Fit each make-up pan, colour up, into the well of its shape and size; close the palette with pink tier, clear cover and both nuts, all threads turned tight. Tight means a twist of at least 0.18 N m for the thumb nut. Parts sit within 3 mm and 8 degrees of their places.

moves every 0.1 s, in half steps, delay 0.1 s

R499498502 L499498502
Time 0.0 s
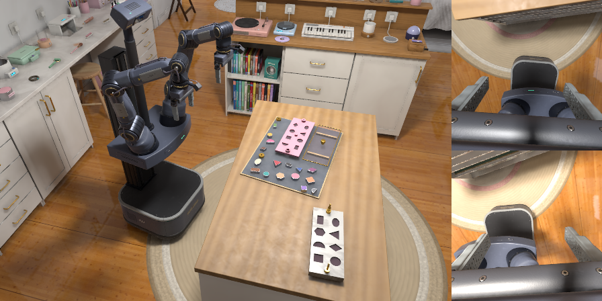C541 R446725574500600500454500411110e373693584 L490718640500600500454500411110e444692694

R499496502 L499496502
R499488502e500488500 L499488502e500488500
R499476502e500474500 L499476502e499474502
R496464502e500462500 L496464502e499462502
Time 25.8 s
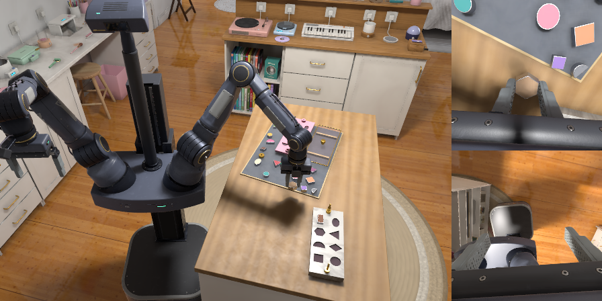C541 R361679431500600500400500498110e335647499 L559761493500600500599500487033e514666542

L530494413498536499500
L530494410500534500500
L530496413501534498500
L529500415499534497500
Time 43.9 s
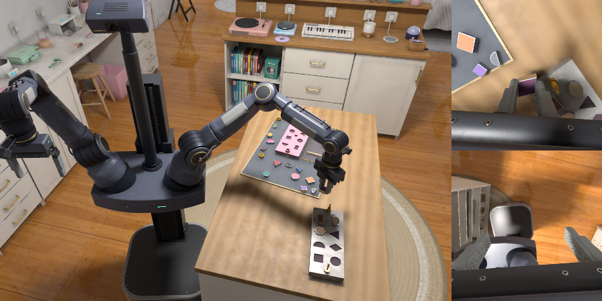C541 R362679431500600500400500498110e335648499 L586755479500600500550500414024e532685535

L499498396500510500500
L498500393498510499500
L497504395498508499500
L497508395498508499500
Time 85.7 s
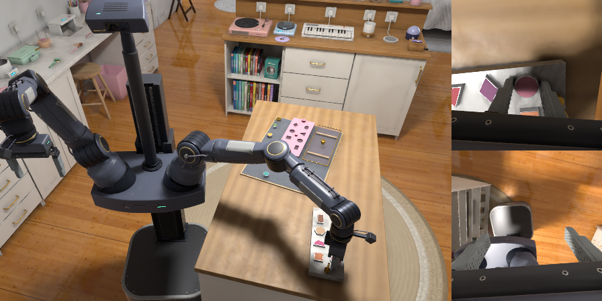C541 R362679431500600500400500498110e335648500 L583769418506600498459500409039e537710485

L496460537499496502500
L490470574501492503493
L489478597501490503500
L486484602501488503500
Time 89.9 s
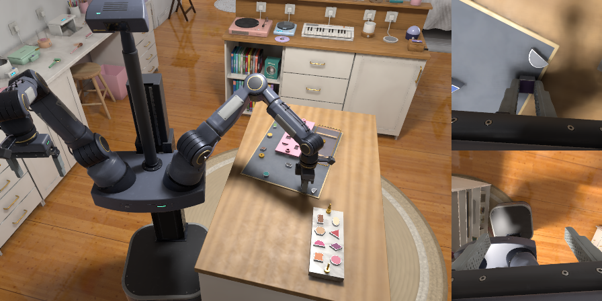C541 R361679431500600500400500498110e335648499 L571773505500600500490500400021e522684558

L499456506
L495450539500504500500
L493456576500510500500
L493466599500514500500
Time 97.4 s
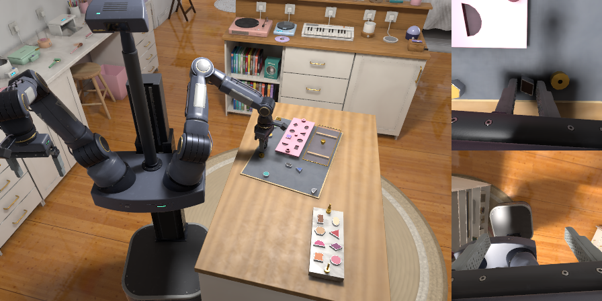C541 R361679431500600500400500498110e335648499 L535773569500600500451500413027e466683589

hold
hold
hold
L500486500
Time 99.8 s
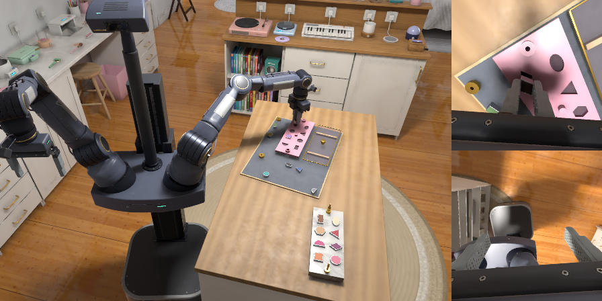C541 R362679431500600500400500498110e335648499 L578764611500600500550500413018e505699583

hold
hold
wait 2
L498496499
hold
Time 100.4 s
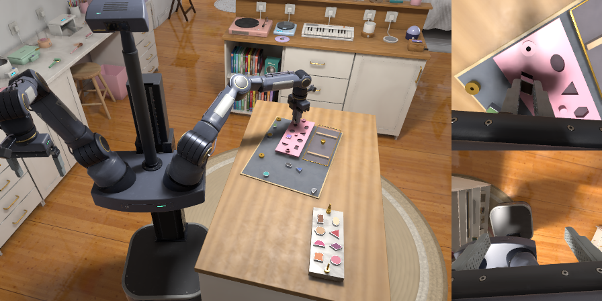C541 R361679431500600500400500498110e335648499 L578764611500600500549500413018e505699584

hold
hold
L498510499
L498520499
L498520499
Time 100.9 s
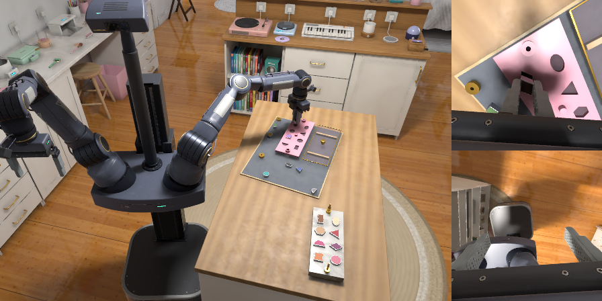C541 R361679431500600500400500498110e335648499 L578766611500600500549500413018e505700584

L498512499
L498510499
L498508499
L498506499
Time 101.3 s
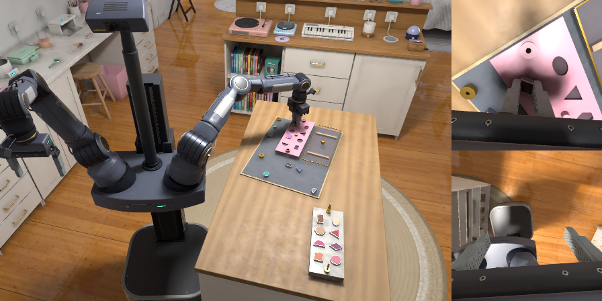C541 R361679431500600500400500498110e335648499 L578769611500600500549500413018e505701584

hold
hold
L498500499500500500510
L498500499500500500506
hold
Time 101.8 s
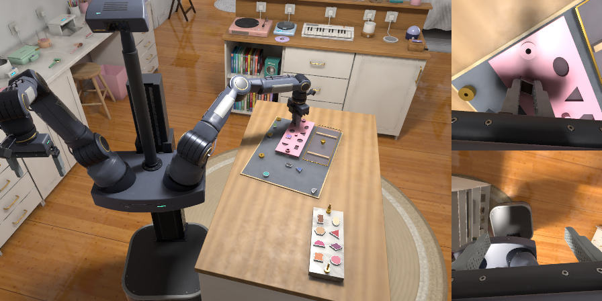C541 R361679431500600500400500498110e335648499 L578769611500600500549500413020e505701585

hold
L497486501
L497468501
L487460502500508500516
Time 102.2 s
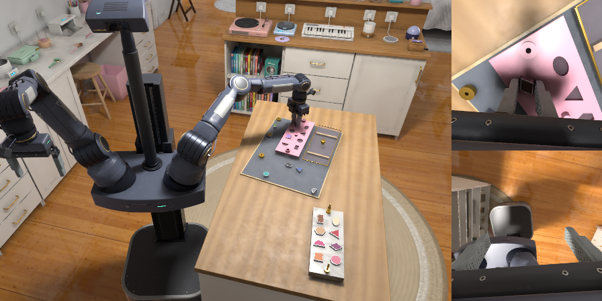C541 R361679431500600500400500498110e335648499 L578767611500600500549500413024e505700584

L470462503500524500500
L452472505500534500500
L444482507500538500500
L442492506500538500500
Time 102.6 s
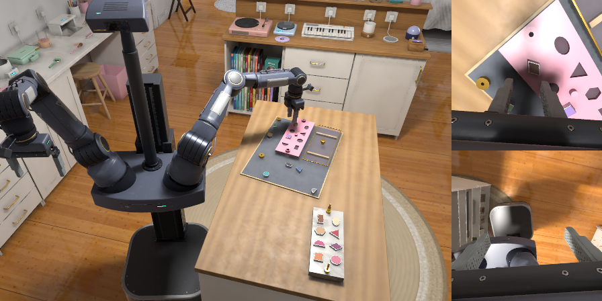C541 R361679431500600500400500498110e335648499 L570761612500600500530500404040e496694587

L442498506500538500500
L442506506499538502500
L442514506499540502500
L455520505500534500500
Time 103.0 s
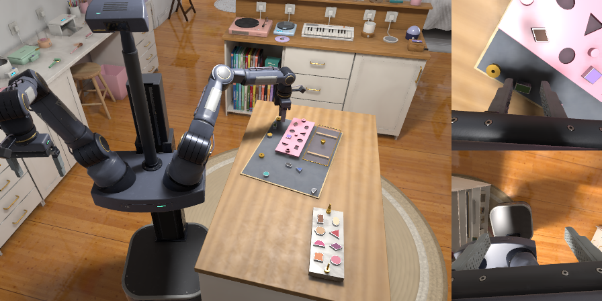C541 R361679431500600500400500498110e335648499 L558762613500600500501500400040e484691590

L466524505500524500500
L482522503500514500500
L493510500500506500500
L498502499
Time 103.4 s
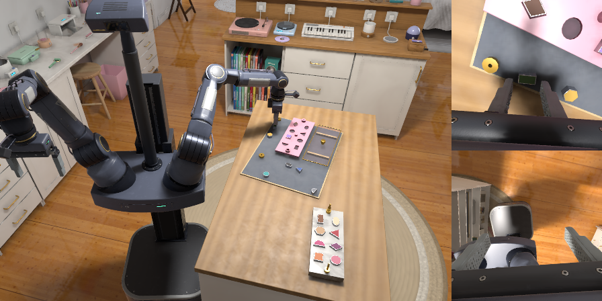C541 R361679431500600500400500498110e335648499 L553767614500600500488500401040e479692592

hold
hold
L498514499500502500500e500516507
L499530497
L499534497
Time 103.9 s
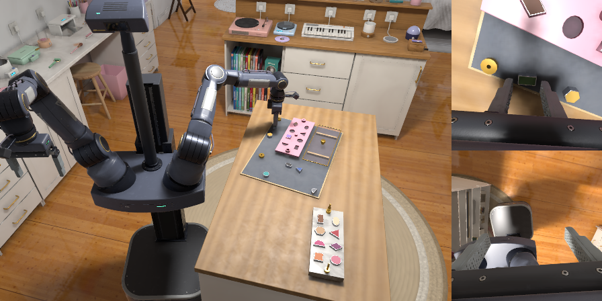C541 R361679431500600500400500498110e335648499 L553771613500600500487500401040e479694593

L500522500
L498512499
L498502499
hold
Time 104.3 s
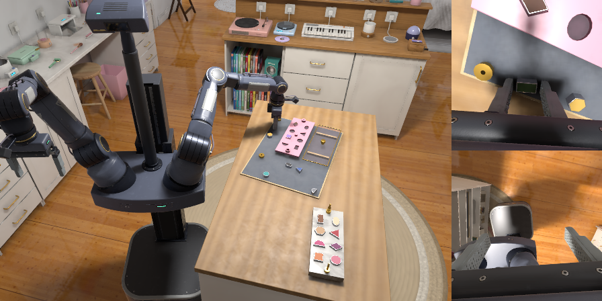C541 R361679431500600500400500498110e335648499 L553773613500600500487500401040e480696593

L499498502500500500460
hold
hold
hold
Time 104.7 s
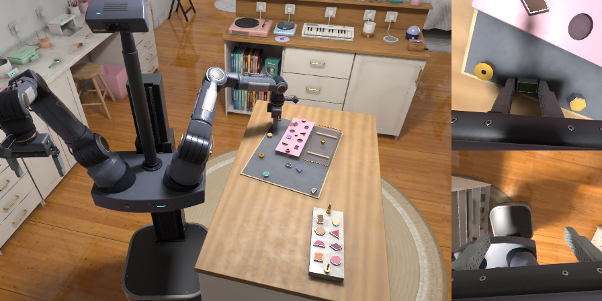C541 R361679431500600500400500498110e335648499 L553773614500600500487500401029e480696593

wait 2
L499496497
L499478497
L501456494500502500500
L511446471500506500500
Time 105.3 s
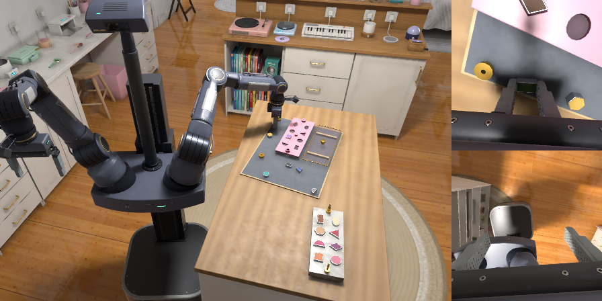C541 R361679431500600500400500498110e335648499 L553770613500600500487500401028e479693592

L521452443500512500500
L531462420500516500500
L534474411500518500500
L536484407500516500500
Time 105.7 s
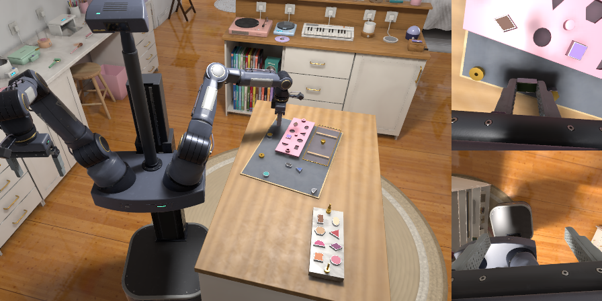C541 R361679431500600500400500498110e335648499 L559761599500600501477501403028e483687588

L537490406500516500500
L536496412500516500500
L535502409498518499500
L534508415498516499500
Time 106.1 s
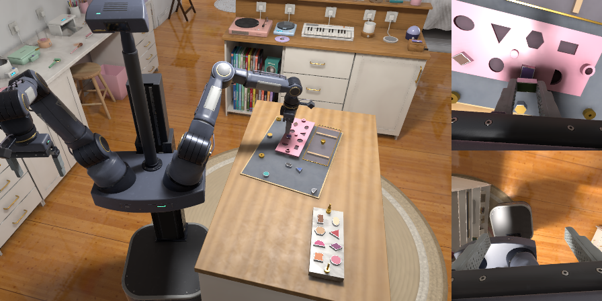C541 R361679431500600500400500498110e335648499 L567760582500600501466501406028e491685584

L530512425500514500500
L520516449500510500500e530514493
L510518469498506499500
L502512489498502499500
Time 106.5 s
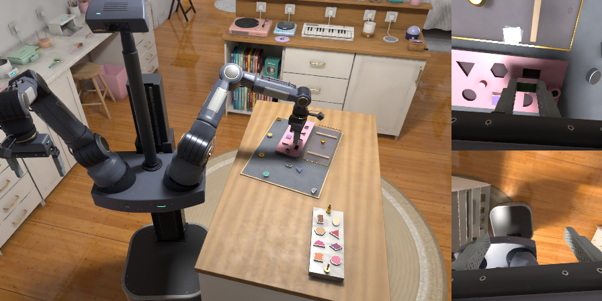C541 R362679431500600500400500498110e335648499 L573763567500600500458500409028e498687582

L499502497
hold
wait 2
L497510501
L497522501
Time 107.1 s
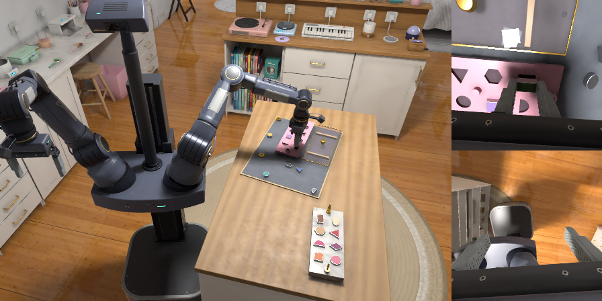C541 R361679431500600500400500498110e335648499 L573764567500600500457500410028e498688582

L498522499
L498512499
L497508501
L497508501
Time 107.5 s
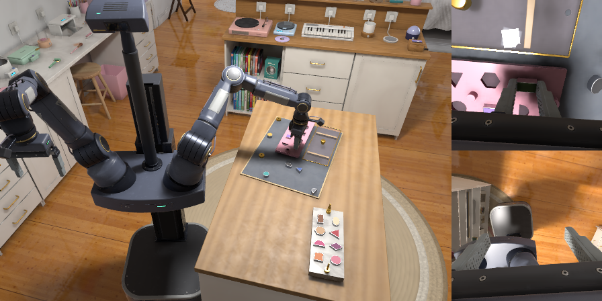C541 R361679431500600500400500498110e335648499 L573768567500600500457500410028e499689583

L498506499
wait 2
L500500500500500500510
L500500500500500500506
hold
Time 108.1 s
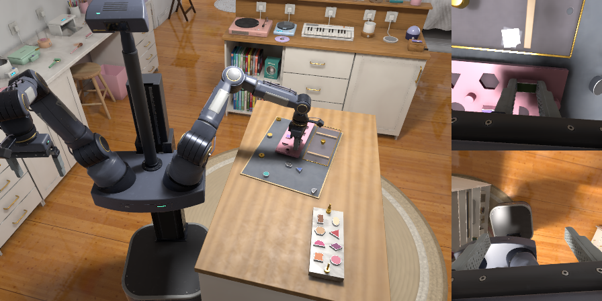C541 R361679431500600500400500498110e335648499 L573769567500600500457500410028e499690583

hold
hold
hold
hold
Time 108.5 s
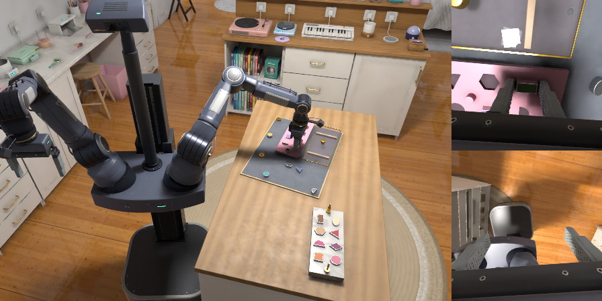C541 R361679431500600500400500498110e335648499 L573769567500600500457500410034e499690583

hold
L498488499
L498470499
L483460485
L459464460
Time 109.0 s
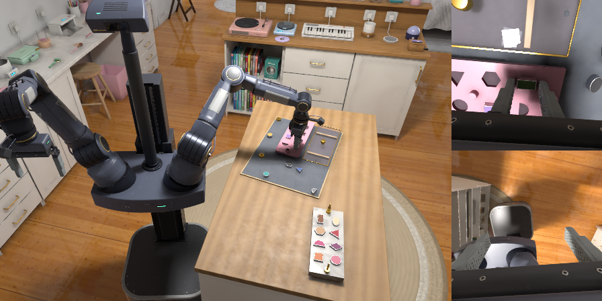C541 R362679431500600500400500498110e335648499 L572765566500600500457500410034e497687582

L437474438
L426482426
L424492425e463462491
L423496424e467468489
